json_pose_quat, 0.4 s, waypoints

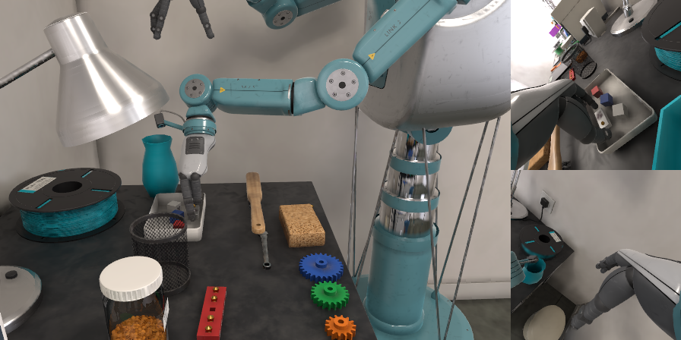R 567 6 324, 0 0 -100, 100 0 0, 96, tips 15 -12 123, 21 106 124, 4 106 125. L 541 265 24, 0 0 -100, 0 -100 0, 31, tips 15 -15 124, 15 -78 126, 6 -44 68. Camera 457 1041 413, -4 -93 -38, -100 5 0
{"right": {"position": [0.567, 0.006, 0.324], "rotation": [0.001, -0.707, -0.707, 0.001], "gripper": 0.096, "thumb": [0.015, -0.012, 0.123], "index": [0.021, 0.106, 0.124], "middle": [0.004, 0.106, 0.125]}, "left": {"position": [0.541, 0.265, 0.024], "rotation": [0.000, -1.000, 0.000, 0.000], "gripper": 0.031, "thumb": [0.015, -0.015, 0.124], "index": [0.015, -0.078, 0.126], "middle": [0.006, -0.044, 0.068]}}

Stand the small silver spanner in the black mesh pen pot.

{"left": {"position": [0.541, 0.265, 0.027], "index": [0.015, -0.079, 0.126], "middle": [0.006, -0.043, 0.073]}}
